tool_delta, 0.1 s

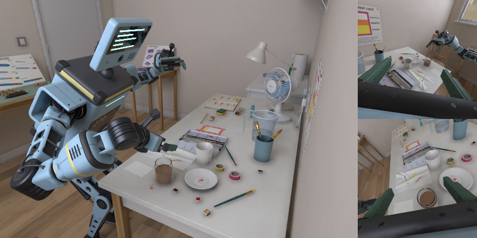R -69 384 709, 40 51 76, 82 18 -55, 110. L -30 231 1235, 21 19 -96, -98 6 -20, 110. Base. Camera 573, 0 39 92, 100 1 0

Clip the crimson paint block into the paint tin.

R489518504496489496500 L500500500
